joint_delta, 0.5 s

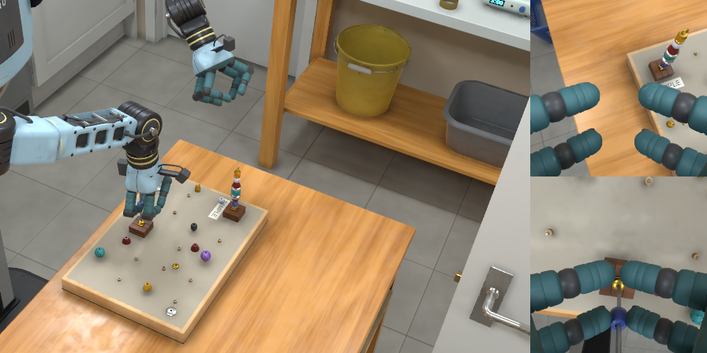R joints 93 14 -110 89 87 -68 156, 476 -4 971, 10 2 -99, 17 -99 0, 2, tips 19 -9 108, 19 8 107, -19 12 109, -19 -13 109. L joints 94 78 -100 126 -120 46 -50, 527 242 1103, 66 -24 -71, -34 -94 0, 22, tips 19 19 109, 19 -19 109, -19 -19 109, -19 19 109. Torso joints 802. Base. Camera 1072 -954 2086, -27 70 -67, 90 42 8

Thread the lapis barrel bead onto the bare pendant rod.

R490497495494490509500499t500501500i500500500m500496498r500504498 L498472502488505497496501t500501500i500499500m500499500r500501500 B500500500
